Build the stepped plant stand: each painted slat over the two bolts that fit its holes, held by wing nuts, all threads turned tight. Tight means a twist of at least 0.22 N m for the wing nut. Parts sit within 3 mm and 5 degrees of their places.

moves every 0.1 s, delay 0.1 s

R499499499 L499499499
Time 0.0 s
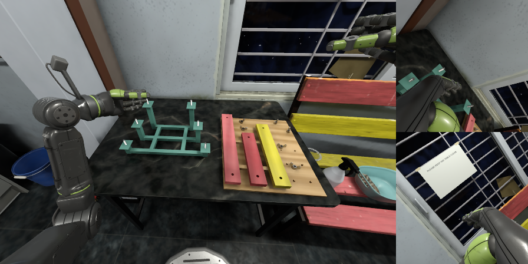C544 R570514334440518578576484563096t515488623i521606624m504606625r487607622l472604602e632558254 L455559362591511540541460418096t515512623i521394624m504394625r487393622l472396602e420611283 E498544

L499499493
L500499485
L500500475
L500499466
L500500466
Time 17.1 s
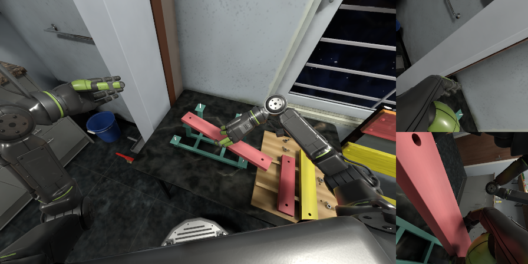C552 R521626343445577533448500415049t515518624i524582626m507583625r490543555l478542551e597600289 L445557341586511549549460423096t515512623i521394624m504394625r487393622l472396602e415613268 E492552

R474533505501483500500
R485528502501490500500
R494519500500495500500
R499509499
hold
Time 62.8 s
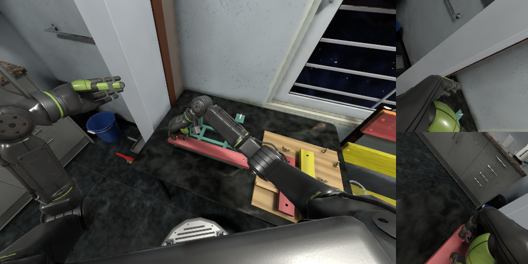C552 R476642355500600499400500501018t515523624i516568625m507543574r490540566l479539559e552604305 L445558341586511549549460423096t515512623i521394624m504394625r487393622l472396602e415613268 E492552

R495499512
R501499513i500502500
R505498513
R510499510
R515499507i499499500
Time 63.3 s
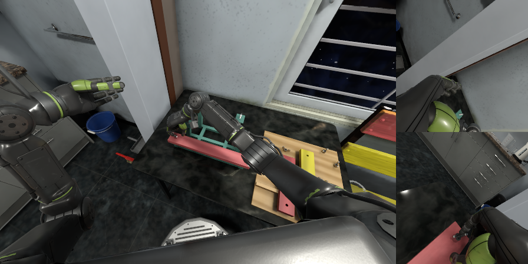C552 R475642360500600499400500500020t515523624i516573626m507543574r490540566l479539559e548600308 L445558341586511549549460423096t515512623i521394624m504394625r487393622l472396602e415613268 E492552

R518499503i499497499
R519499498i499495499
R517500491i500493499
R514500484i501492499
R505500480i502492499
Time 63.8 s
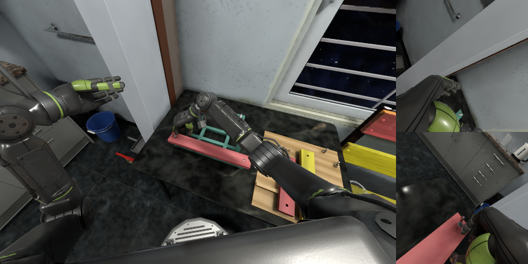C552 R483642359500600500400500501021t515522624i514573625m507543574r490540566l479539559e556603305 L445558341586511549549460423096t515512623i521394624m504394625r487393622l472396602e415613268 E492552

R496499480
R488500485i501497500
R484501491
R482500500i500503501
R485499507i500505501
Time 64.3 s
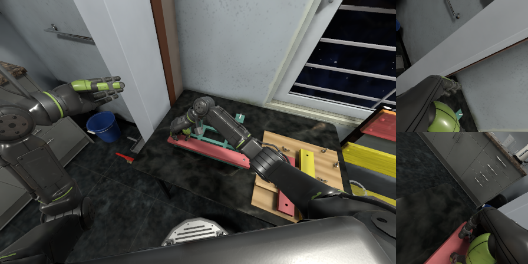C552 R477642354500600500400500501017t515522624i516566625m507543574r490540566l479539559e553604304 L445558341586511549549460423096t515512623i521394624m504394625r487393622l472396602e415613268 E492552

R490499511i500504501
R495499512i499503500
R501498512
R505498512
R510499510
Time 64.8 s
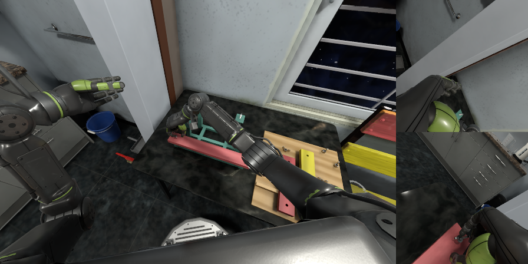C552 R475642360500600499400500500020t515523624i515572625m507543574r490540566l479539559e548600307 L445558341586511549549460423096t515512623i521394624m504394625r487393622l472396602e415613268 E492552

R514499507
R518499503
R519499498i500495500
R517500491
R514500484i501492499
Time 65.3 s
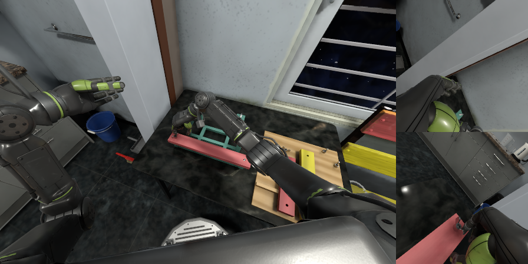C552 R482642361500600500400500501022t515522624i514575626m507543574r490540566l479539559e554602306 L445558341586511549549460423096t515512623i521394624m504394625r487393622l472396602e415613268 E492552

R506500480i502492499
R496500479
R488501484i501497500
R483501491
R483501499i500503501
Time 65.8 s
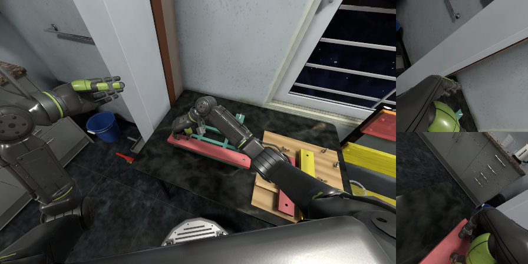C552 R479642354500600500400500501016t515522624i516564624m507543574r490540566l479539559e554605304 L445557341586511549549460423096t515512623i521394624m504394625r487393622l472396602e415613268 E492552

R485500506i500506501
R489500511i499507501
R493500512i499507501
R497500507i498507501
Ri498506500
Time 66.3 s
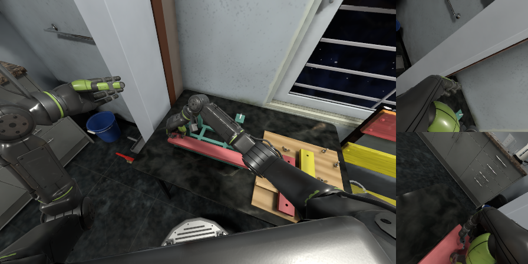C552 R474643357500600499400500500019t515523624i516569625m507543574r490540566l479539559e549602306 L445558341586511549549460423096t515512623i521394624m504394625r487393622l472396602e415613268 E492552

hold
hold
R504496507
R507494512501500500500i499501500
R510495512i499499500
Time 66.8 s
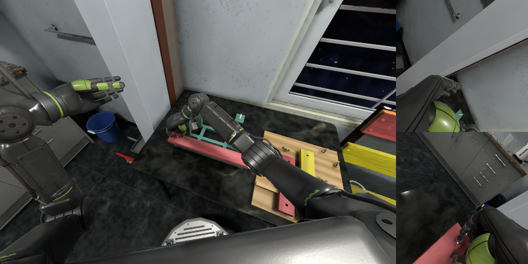C552 R475642360500600500400500500022t515523624i515576626m507543574r490540566l479539559e548600308 L445558341586511549549460423096t515512623i521394624m504394625r487393622l472396602e415613268 E492552

R514497507
R517499502i500496500
R518499497i500494500
R517500490i501493499
R514500485i501491499
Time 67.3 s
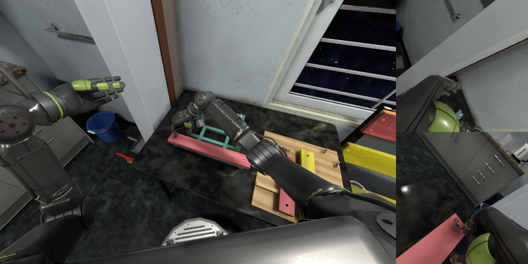C552 R482641361500600501400500500022t515522624i513577626m507543574r490540566l479539559e554601306 L445558341586511549549460423096t515512623i521394624m504394625r487393622l472396602e415613268 E492552

R505500481i502491499
R496500480i501493499
R488500484
R483500491i501500500
R483499500i500503501
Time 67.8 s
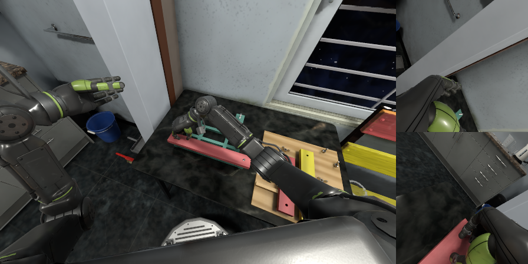C552 R479642353500600500400500500016t515522624i516564624m507543574r490540566l479539559e554605304 L445557341586511549549460423096t515512623i521394624m504394625r487393622l472396602e415613268 E492552

R485499507i500506501
R490499511i499505501
R495499512
R501499513
R505498512
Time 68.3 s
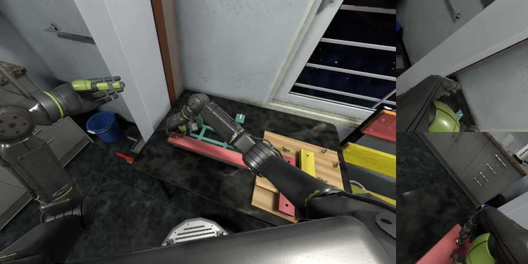C552 R475642359500600500400500500019t515523624i515571626m507543574r490540566l479539559e548601307 L445558341586511549549460423096t515512623i521394624m504394625r487393622l472396602e415613268 E492552

R510498510
R515499508
R518499503i500497499
R519500497i500495499
R517500490
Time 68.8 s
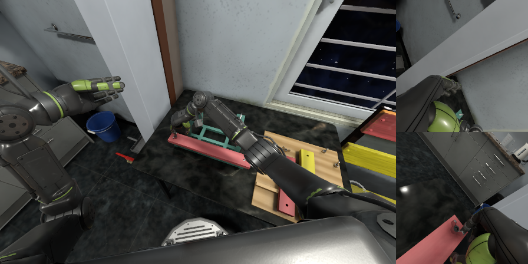C552 R481642362500600500400500500022t515522624i514576626m507543574r490540566l479539559e552601307 L445558341586511549549460423096t515512623i521394624m504394625r487393622l472396602e415613268 E492552

R514499486i501493499
R509494489i502493499
R503488494i501494500
R496487496i501498500
R489489496i500502501
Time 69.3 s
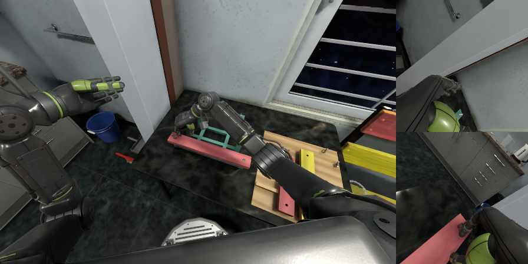C552 R483639358500600500400500500018t515522624i516568625m507543574r490540566l479539559e556603306 L445557341586511549549460423096t515512623i521394624m504394625r487393622l472396602e415613268 E492552

R482494494
R480498492i499503500
R485504493
R493508496
R498510498
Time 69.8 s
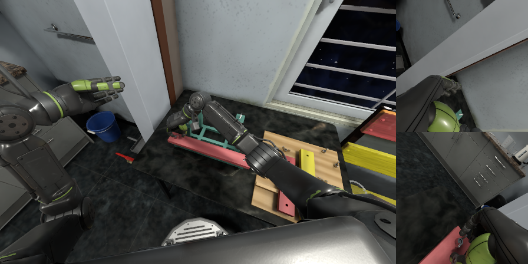C552 R475639355500600500400500500020t515522624i515571625m507543574r490540566l479539559e551603306 L445558341586511549549460423096t515512623i521394624m504394625r487393622l472396602e415613268 E492552

R500509500
R500506502
R499502504
R498499506
R499498506
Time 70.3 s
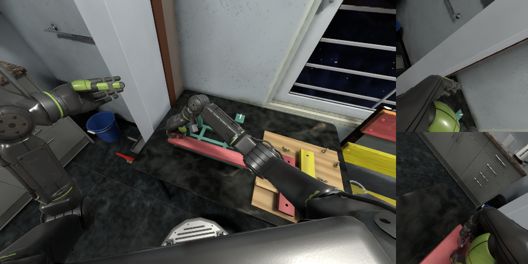C552 R474642357500600500400500500020t515522624i515571625m507543574r490540566l479539559e549602306 L445558341586511549549460423096t515512623i521394624m504394625r487393622l472396602e415613268 E492552

R500498504
hold
hold
hold
R503498506
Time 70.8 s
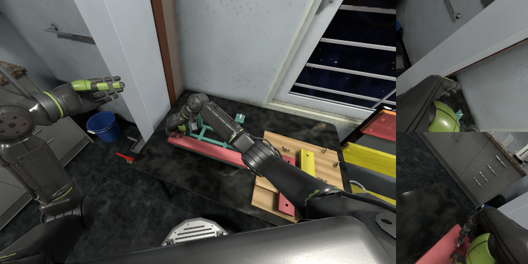C552 R474642358500600500400500500019t515522624i515571625m507543574r490540566l479539559e548601307 L445558341586511549549460423096t515512623i521394624m504394625r487393622l472396602e415613268 E492552

R506497511i499501501
R511497511501501501500
R515498508
R518499503i500496499
R518500498
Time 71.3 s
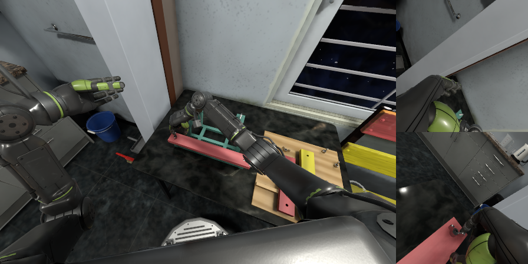C552 R479642362499600501400499501022t515522624i514576626m507543574r490540566l479539559e551600307 L445558341586511549549460423096t515512623i521394624m504394625r487393622l472396602e415613268 E492552

R517500491i501493499
R514499486i501493499
R509494488i501493499
R503489493i501495499
R496487497i500498500
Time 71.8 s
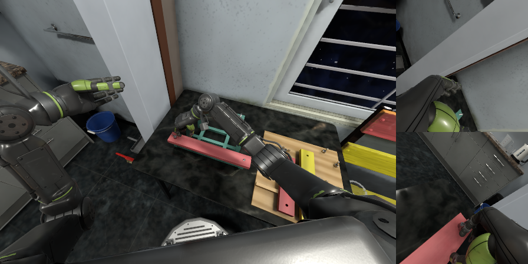C552 R484640358499600501400499501018t515522624i515569625m507543574r490540566l479539559e556603305 L445557341586511549549460423096t515512623i521394624m504394625r487393622l472396602e415613268 E492552

R489489497i500502500
R482493494
R480498492
R485504493
R493508496
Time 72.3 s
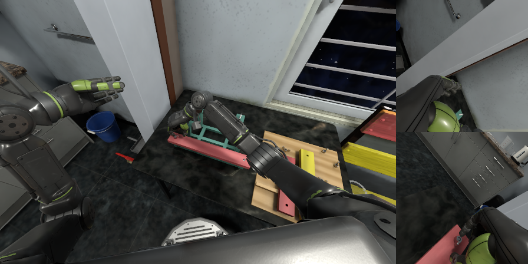C552 R476638356500600501400500501019t515522624i515571625m507543574r490540566l479539559e552603306 L445558341586511549549460423096t515512623i521394624m504394625r487393622l472396602e415613268 E492552

R498510498
R501509499
R500506502
R498502504
R498499506
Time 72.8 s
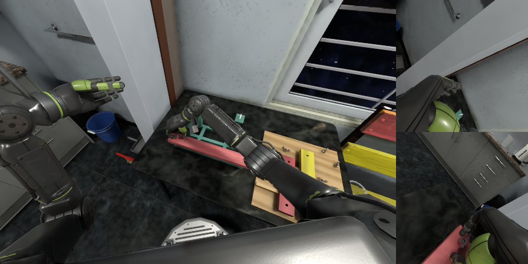C552 R474642356500600501400500501019t515522624i515571625m507543574r490540566l479539559e550603305 L445558341586511549549460423096t515512623i521394624m504394625r487393622l472396602e415613268 E492552

R499498506
R500498504
Ri500501501
Ri499501501
hold
Rt500506500i499495500
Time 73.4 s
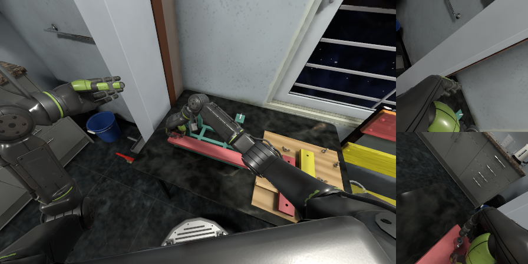C552 R474642358500600500400499501019t515522624i516571626m507543574r490540566l479539559e548602306 L445558341586511549549460423096t515512623i521394624m504394625r487393622l472396602e415613268 E492552

Rt500512500i500487500
R501499501500501499500t500512500
R501500501t500504499i501492498
R501501500500502500500t501507497i502488496m500500498r500501498l500500498
R501501500500505500500t501511496i502484494m500500497r500500497
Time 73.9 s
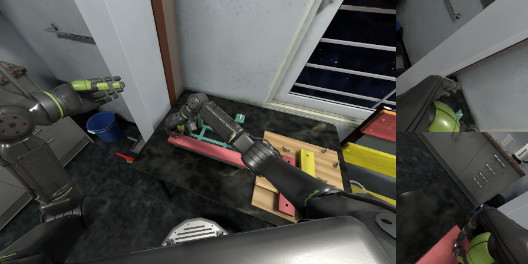C552 R473642358500600500400500501006t515533624i515564626m507543574r490540566l479539559e548602306 L445558341586511549549460423096t515512623i521394624m504394625r487393622l472396602e415613268 E492552

R501501500500508500500m500500497l501500497
R500501499500512500500i501488496m500500497r500500497
R500502499500517500500t502506498m500500497r500500497l501501498
R501502499500522500500m500500497l501501498
R502502499500527500500m500500497r500500497l500500498
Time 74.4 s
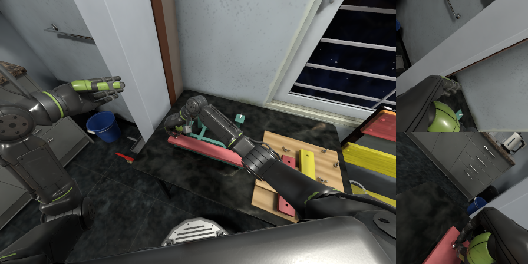C552 R472642359499600500403499523000t514541621i516555623m507543569r490540561l479540555e549606303 L445558341586511549549460423096t515512623i521394624m504394625r487393622l472396602e415613268 E492552

R502502498500537499500t503504499m500500497l500500498
R502502498499545500500m500500497r500501497l500500498
R502502498500549500500m500500497l500501498
R502502498500550500500e480510484
R502502498500550500500m500501498r500501499l500501499e484497500
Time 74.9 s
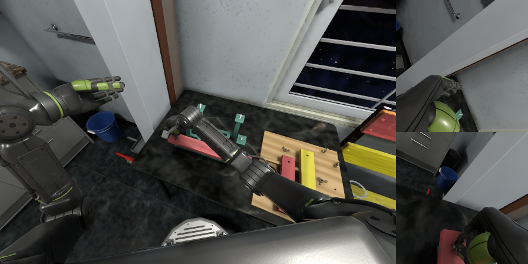C552 R472642359500600500444500583000t512541621i516555623m507543565r490541558l479541552e543613293 L445558341586511549549460423096t515512623i521394624m504394625r487393622l472396602e415613268 E492552

R502502498499550500500e486486514
R502502498499550500500e481478520
R502502498500549500500m500501499r499501499l500501499e475473521
R503502498500543500500e473473518
R503502498500535499500e474475513
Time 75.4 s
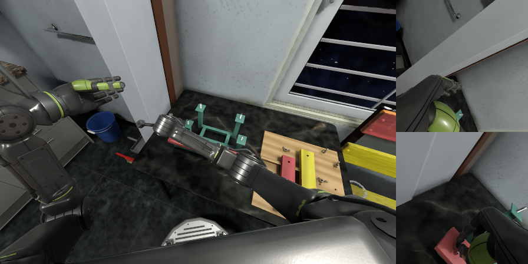C552 R471643359499600501528500596000t505542620i517554623m507545563r490542557l478542551e533602302 L445558341586511549549460423096t515512623i521394624m504394625r487393622l472396602e415613268 E492552

R503502497499527499500e478479509
R503501497500520499500
R503501496500512499500e489492502
hold
hold
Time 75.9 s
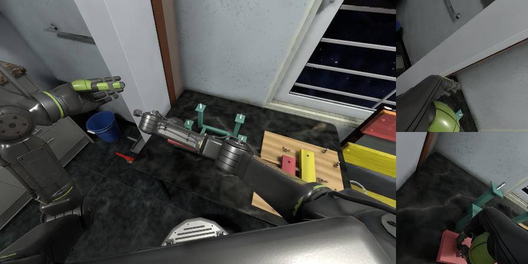C552 R471642359500600501558499581000t503542620i517553623m507545563r490542556l478542551e527595305 L445558341586511549549460423096t515512623i521394624m504394625r487393622l472396602e416613268 E492552

hold
R501498499500500500500
hold
hold
R501499498
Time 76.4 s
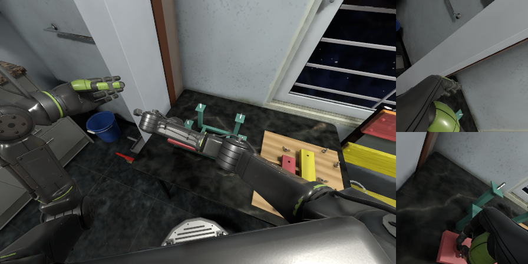C552 R471642360500600501558500581000t503542620i517552622m507545563r490542556l478542551e527595306 L445557341586511549549460423096t515512623i521394624m504394625r487393622l472396602e415613268 E492552

R501499499500500500500
hold
hold
hold
hold
R501499497500491499500t511502500i500499499m500500501r500501500l500499501e511496508
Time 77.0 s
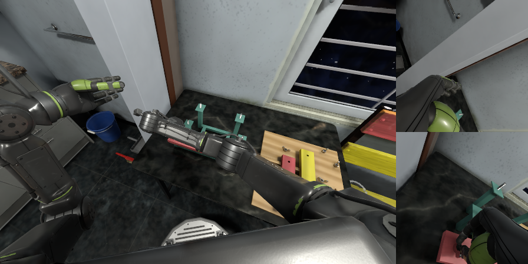C552 R471642360500600500557500582000t503541620i517552622m507545563r490542556l478542551e527595306 L445557341586511549549460423096t515512623i521394624m504394625r487393622l472396602e415613268 E492552

R502500496499479499500t510495502i499506501m500498503r500499502l501498503e527492516
R502497496499473500500t508486504i498514503m499498509r500499505l501498506e533488519
R502493497500473500500t508483504i498517503m499499506r500498509l501498507e531487516
R502486498500477500500t509480504i498519503e525489512
R502480497500483500500t510481503i498513501m500500502e520491509
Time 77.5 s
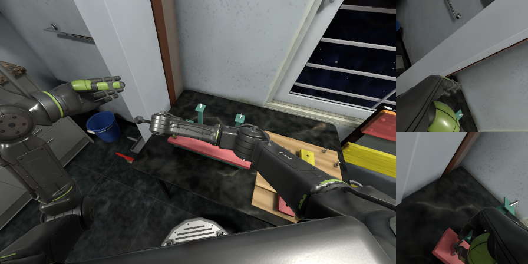C552 R472640359501600499517501598012t511528624i516568625m506543570r490540564l479539558e542590314 L445557341586511549549460423096t515512623i521394624m504394625r487393622l472396602e415613268 E492552

R512473498500491500500t508489501i499505500m500500502r500500502l500500501e521491508
R525469497t501499500i500499500m500500502e527490508
R539472497t498504500i500496500m500500502
R550479495t497505500m500500502
R556485494m500500502
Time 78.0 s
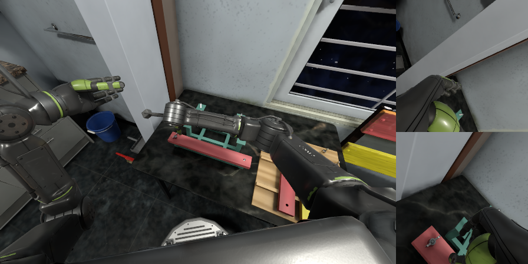C552 R487626358501600500509500600019t516523624i515570625m506543573r490540566l478539559e560586317 L445557341586511549549460423096t515512623i521394624m504394625r487393622l472396602e415613268 E492552

R556489494e553495493
R556493494500501500500e552494489
R555494494500503500500e550494485
R555496494499506500500e545494483
R556498494499508500500e543494480
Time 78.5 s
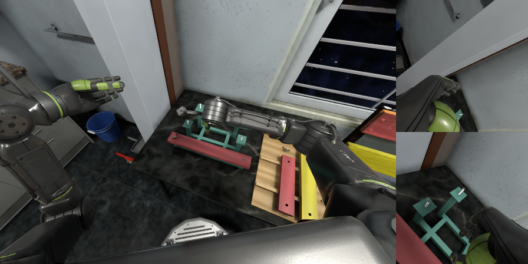C552 R516623355500600500514500599017t515524625i515570625m506543574r490540566l478539559e587583310 L445557341586511549549460423096t515512623i521394624m504394625r487393622l472396602e415613268 E492552

R556500494500511500500e540493478
R555500494500513499500
R555501494500515499500
R555503494500516500500
R555504494500517500500
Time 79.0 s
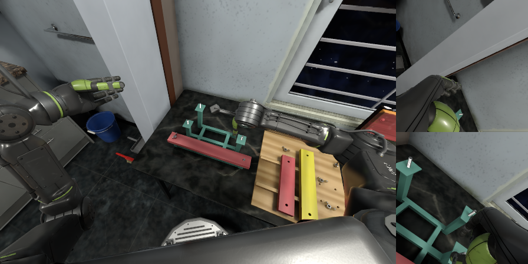C552 R546624352500600500538500593017t515524625i515570625m506543574r490540566l478539559e607579297 L445557341586511549549460423096t515512623i521394624m504394625r487393622l472396602e415613268 E492552

R554505495500518499500
R553506495500520499500e522487479
R553508494500521500500
R553509494500521500500
R551511494499521499500
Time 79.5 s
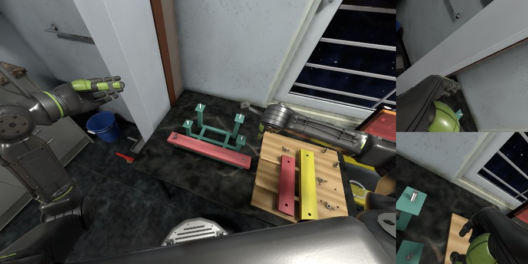C552 R575628349500600499569500573017t515524625i515570625m506543574r490540566l478539559e619573284 L445557342586511549549460423096t515512623i521394624m504394625r487393622l472396602e415613268 E492552

R551512495500522499500
R549515495500522500500
R548518494500522500500
R546521494500521499500
R541527495500520499500
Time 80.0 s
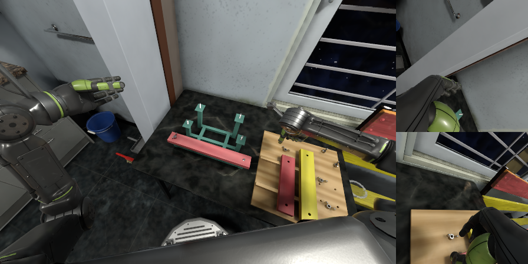C552 R602638347500600499592500539017t515524625i515570625m506543574r490540566l478539559e623571277 L445557342586511549549460423096t515512623i521394624m504394625r487393622l472396602e414613268 E492552

R534531496500517500500
R521529497500511500500
R510523498500505499500
R502512498
hold
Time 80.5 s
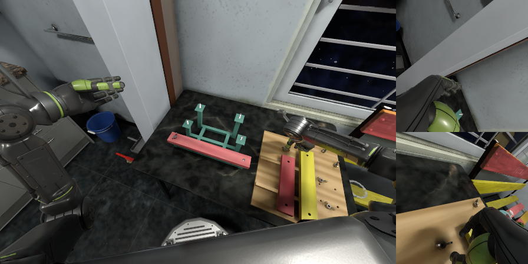C552 R612652346500600498597500522017t515524625i515570625m506543574r490540566l478539559e621575277 L445557342586511549549460423096t515512623i521394624m504394625r487393622l472396602e414613268 E492552

R499498499
hold
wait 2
R498498500
hold
R498498499
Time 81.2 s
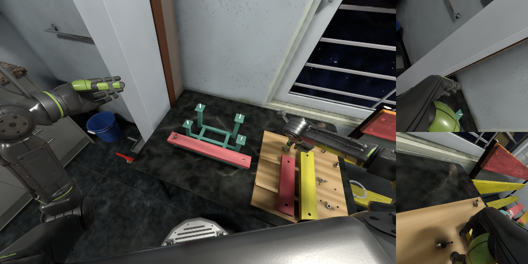C552 R612651346501600498597500523017t515524625i515570625m506543574r490540566l478539559e621575278 L445557342586511549549460423096t515512623i521394624m504394625r487393622l472396602e414613268 E492552

hold
hold
hold
R497503504501500501500
R495507509
R495511509501499501500
